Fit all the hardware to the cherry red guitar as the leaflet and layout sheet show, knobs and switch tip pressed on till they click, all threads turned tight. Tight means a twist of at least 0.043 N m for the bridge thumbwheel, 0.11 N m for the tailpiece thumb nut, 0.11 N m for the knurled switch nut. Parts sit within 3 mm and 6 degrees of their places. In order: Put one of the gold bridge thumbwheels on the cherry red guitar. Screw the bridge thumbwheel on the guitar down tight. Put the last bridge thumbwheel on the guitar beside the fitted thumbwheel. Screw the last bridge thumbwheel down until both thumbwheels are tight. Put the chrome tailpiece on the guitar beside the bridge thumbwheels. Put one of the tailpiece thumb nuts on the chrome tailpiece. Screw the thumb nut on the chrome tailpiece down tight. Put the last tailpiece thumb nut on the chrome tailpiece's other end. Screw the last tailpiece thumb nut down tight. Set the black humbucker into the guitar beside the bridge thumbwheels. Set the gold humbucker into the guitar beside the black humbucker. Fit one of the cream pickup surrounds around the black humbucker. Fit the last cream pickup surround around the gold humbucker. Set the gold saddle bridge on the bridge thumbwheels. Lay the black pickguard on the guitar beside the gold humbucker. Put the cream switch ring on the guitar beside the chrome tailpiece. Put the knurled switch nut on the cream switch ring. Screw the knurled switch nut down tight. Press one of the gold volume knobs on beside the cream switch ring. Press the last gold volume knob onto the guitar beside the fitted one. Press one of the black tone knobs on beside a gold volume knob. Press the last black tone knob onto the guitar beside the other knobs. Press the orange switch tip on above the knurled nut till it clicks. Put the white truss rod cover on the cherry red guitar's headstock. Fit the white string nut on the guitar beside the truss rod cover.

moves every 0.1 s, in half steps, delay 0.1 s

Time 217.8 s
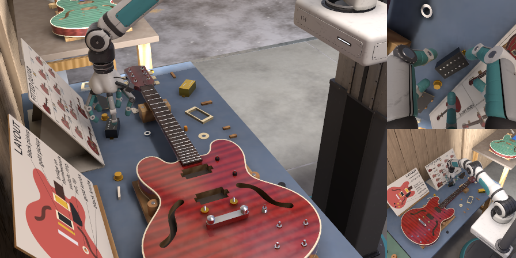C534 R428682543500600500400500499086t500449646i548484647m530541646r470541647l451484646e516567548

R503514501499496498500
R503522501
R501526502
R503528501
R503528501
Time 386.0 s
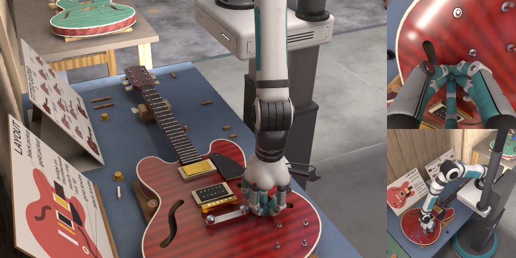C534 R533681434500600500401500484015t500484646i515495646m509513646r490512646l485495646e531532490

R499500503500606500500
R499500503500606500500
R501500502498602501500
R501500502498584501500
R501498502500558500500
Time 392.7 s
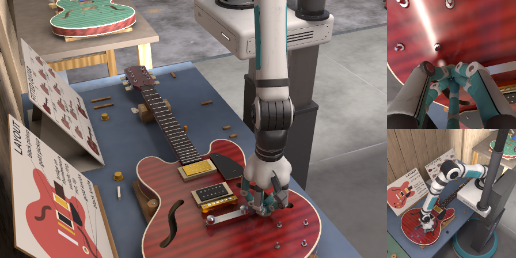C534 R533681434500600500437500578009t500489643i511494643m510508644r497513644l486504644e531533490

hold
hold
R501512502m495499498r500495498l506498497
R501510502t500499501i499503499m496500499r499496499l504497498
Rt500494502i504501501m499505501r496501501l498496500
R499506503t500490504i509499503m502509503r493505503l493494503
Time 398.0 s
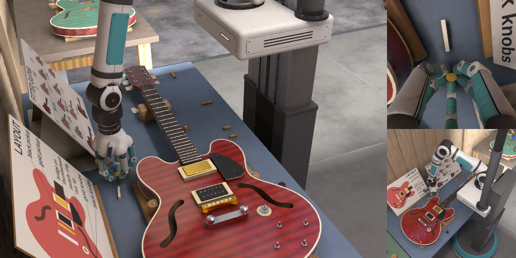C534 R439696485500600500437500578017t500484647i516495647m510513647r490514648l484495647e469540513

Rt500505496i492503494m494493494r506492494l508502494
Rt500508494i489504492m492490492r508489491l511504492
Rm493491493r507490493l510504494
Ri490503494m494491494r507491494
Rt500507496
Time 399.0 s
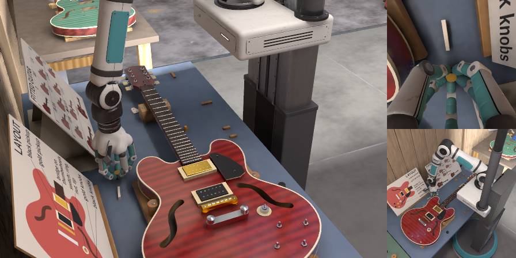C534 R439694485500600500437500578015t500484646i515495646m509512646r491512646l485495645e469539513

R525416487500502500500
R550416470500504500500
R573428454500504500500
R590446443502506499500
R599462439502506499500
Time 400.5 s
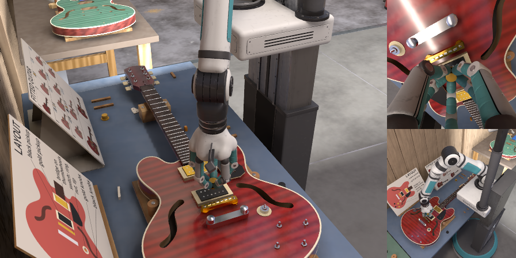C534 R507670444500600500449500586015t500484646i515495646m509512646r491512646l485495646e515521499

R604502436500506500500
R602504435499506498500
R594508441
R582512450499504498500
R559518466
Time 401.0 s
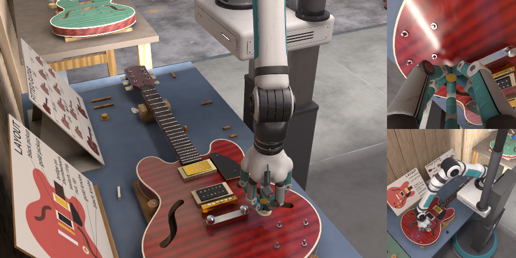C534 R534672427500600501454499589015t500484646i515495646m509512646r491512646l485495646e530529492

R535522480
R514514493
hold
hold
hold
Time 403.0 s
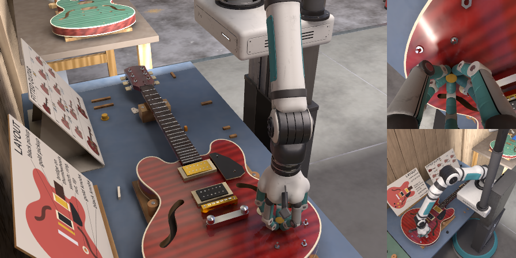C534 R540681422500600500455500589015t500485645i515495645m509512645r491512645l485495645e535538487

R499520503
R498500501i490503495m494491495
hold
hold
hold
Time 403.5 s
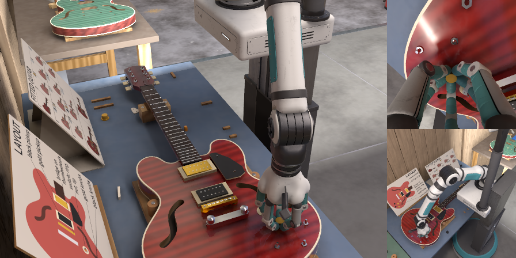C534 R540681422500600500455500589015t500485646i514495645m509513646r490512646l485495645e535539487

hold
Rr508490493
Rt500506497i492503495m494492495r507491494l509503495
R499500503t500502499i497501498m498497498r503496498l504501498
Rt500499500i501500500m500501500r500500501l499500500
R498498501r500501500
R498496501t500499500m501501500r499501500l499500500
R497482504i501500500l499500500
R494466510t500498500i502499500m502502500r499502499l498499500
R474456533t500497499i503499500r498502499l498499499
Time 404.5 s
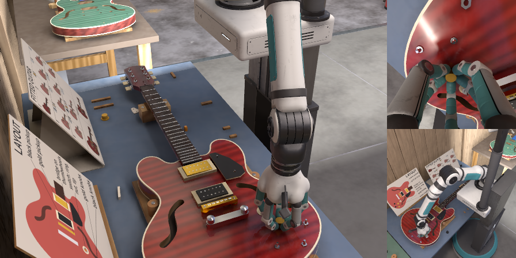C534 R540679422500600500455500589019t500483646i516495646m510514646r489514647l482495646e535537487

R451456563t500497500i503499500m502502500r498503500l498499500
R431464584t500497500i503499500m502502500
R421476596500498500500t500498501i503499501m501502501l498499501
R417486602m501502501r500501500
R417490602500496500500r500501500
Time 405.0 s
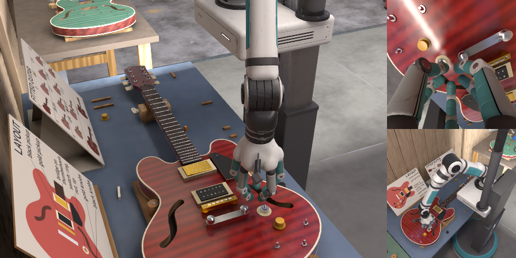C534 R526670438500600499454501589026t500479646i519494646m512517646r487517646l481494646e527523497

R417494602
R417496602501496502500
R417498602
R419500601503496501500
R417500602
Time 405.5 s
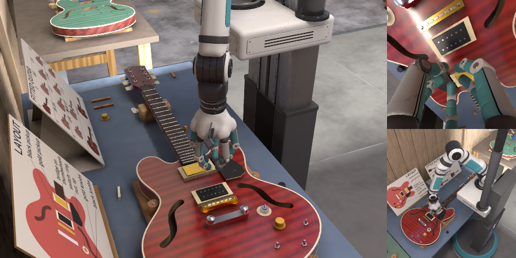C534 R503669465500600499452501588028t500478646i521493646m513518647r487517646l479493646e513513507

R417500602501496502500
R417500602
R417498602501496502500
R417498602
R417500602501496502500
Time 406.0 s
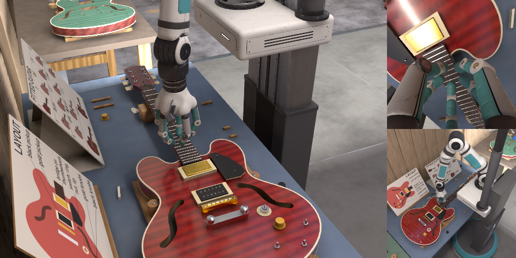C534 R480669491500600499449501586028t500478646i521493646m513518647r487517646l479493646e498510519

R416500601
R416498601501496502500
R417498602
R417500602501496502500
R415500601
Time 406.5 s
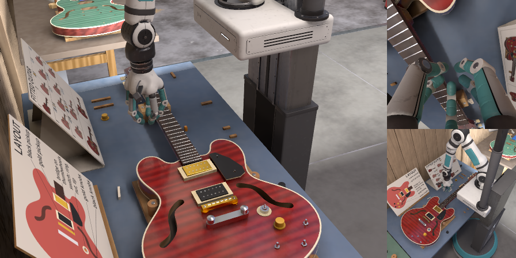C534 R458669517500600499446501584028t500478646i521493646m513518647r487517646l479493646e483509535

R415502601503496501500
R415506601
R416510601503496501500
R416516601
R418526600501498502500
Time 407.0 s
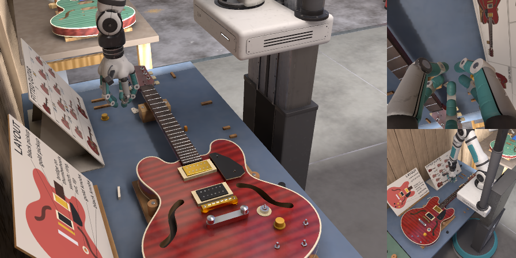C534 R435671544500600499443501582028t500478646i521493646m513518647r487517646l479493646e470513553

R428544588500498500500
R441562570
R464564540
R486554516
R499532503
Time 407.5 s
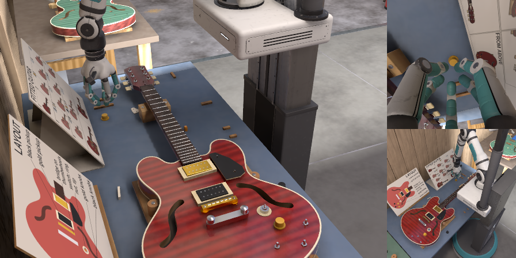C534 R418683563501600499442502582028t500478646i521493646m513518647r487517646l479493646e457526565

hold
hold
hold
hold
R500500500
R500504500501498502500
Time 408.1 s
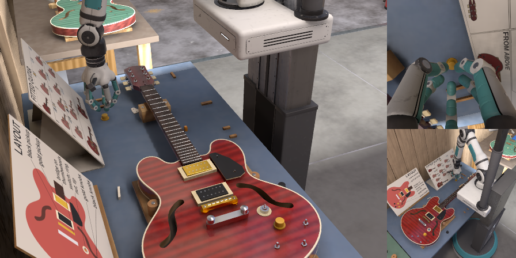C534 R417687564500600499442501582028t500478646i521493646m513518647r487517646l479493646e454530565

R499512498
R501522497
R501530497
R500530500
R501526502
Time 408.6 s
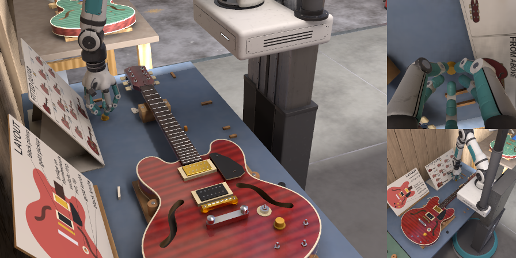C534 R417692563500600500442500581028t500478646i521493646m513518647r487517646l479493646e452533564

R503520501
hold
hold
hold
hold
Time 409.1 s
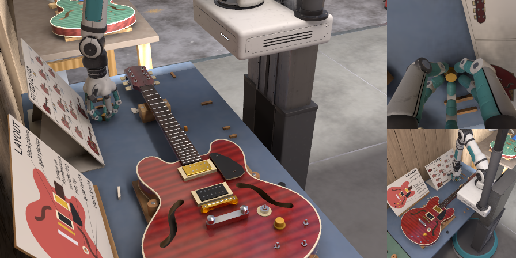C534 R417696563500600500442500581028t500478646i521493646m513518647r487517646l479493646e450537564

Rt500503500i498501500m499498500r501498500l502501500
Rt500505500i496501500m497496500r503496500l504501500
hold
Rt500505500i495501500m497496500r503496500l504502500
Rt500505500i495502500m497496500r503496500l504502500
Rt500501500r500499500l504502500
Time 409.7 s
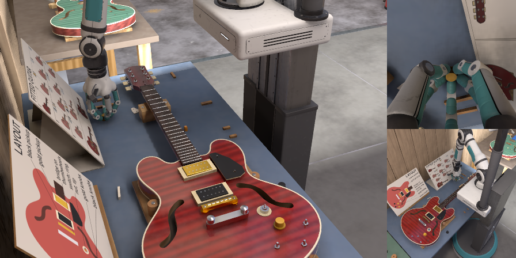C534 R417696563500600500442500581018t500483647i516494647m510514647r490514647l483494647e450537564

Rt500502498i497501498m498497497r502497497l503501498
R501500502t500505496i493502495m495493494r505493494l507502495
Rt500507496i493502495m495492494r506492495l508502495
Rt500506497m495493496
hold
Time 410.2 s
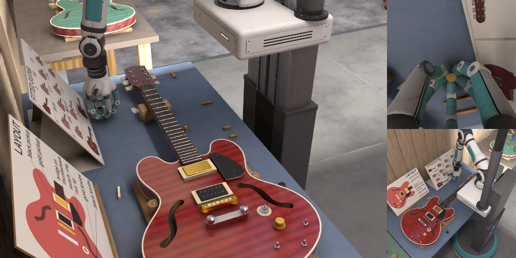C534 R417696563500600500442500581016t500484646i515495646m509512646r491513646l485495646e450537564

Rr504493496
Rm495494496
hold
hold
hold
hold
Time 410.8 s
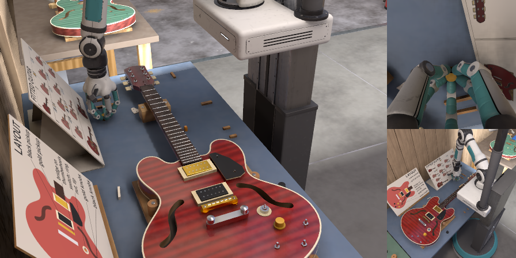C534 R417696563500600500442500581016t500484646i515495646m509513646r491513646l485495646e450537564

R502498499
hold
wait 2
R503480501
R504458498
R514432488
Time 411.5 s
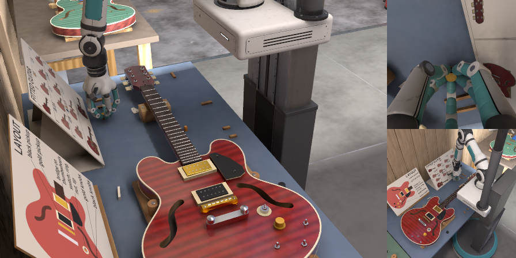C534 R417694563500600500442500581016t500484646i515495646m509513646r491513646l485495646e451536564

R531418473
R553422449
R571438428t500507496i493502496m495493495r505492495l509503495
R583456416t500508496i492503495m494492495r506491494l510504494
R587470411t500509496i491503495m494491494r506490494l511504494
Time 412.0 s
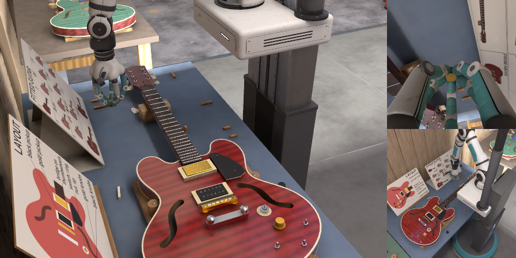C534 R429676551499600500442499581015t500484646i514495646m509512646r491513646l485495646e463519558

R589482410
R589490410
R589496410
R589498410
R589498410
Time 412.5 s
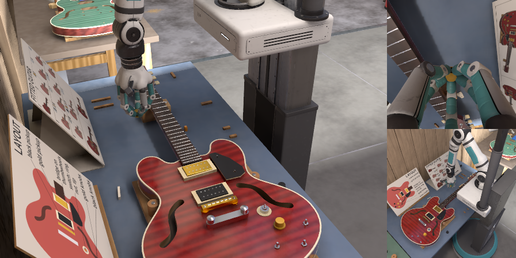C534 R453672527499600500442499581015t500485646i514495645m509512646r491513646l485495646e476511541

R590500407
R590500407
R588500408
R589500410
R591500409
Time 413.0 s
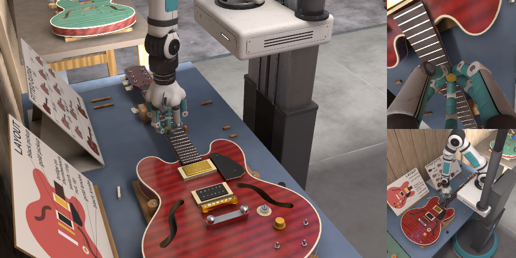C534 R477672502499600501442499581015t500485646i514495645m509512646r491513646l485495646e491511523

R590500407
R588500408
R588500408
R590500407499500498500
R590500407
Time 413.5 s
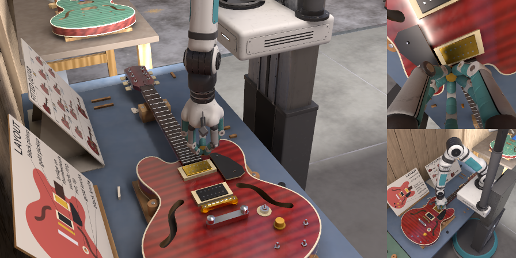C534 R501673478499600500442499581015t500485646i514495645m509512646r491513646l485495646e509512510

R590500407
R588500408
R588500408
R588500408
R588500408t500509495m493492495l511503494
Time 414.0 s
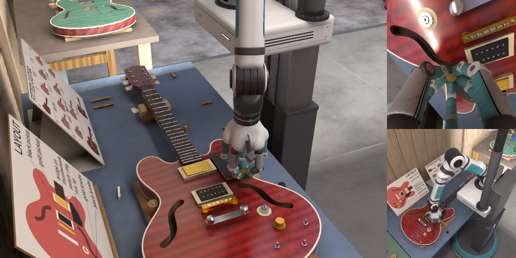C534 R525673454499600501441499581015t500485646i514495645m509512646r491513646l485495646e526518501

R588500408
R587502411t500508496i493502497m494493496r505491495l510503495
R583504416t500508495i492502496m493492494r506490494l510503494
R574506425t500509495i491502496m493491494l511503494
R555508445i491502495
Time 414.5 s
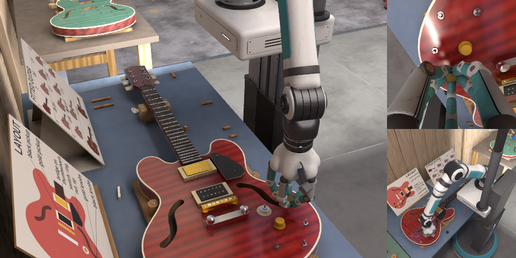C534 R549674430499600501442499581015t500485646i515495646m509513646r491513646l485495646e539529493

R535512467
R515508486
hold
R498498501
hold
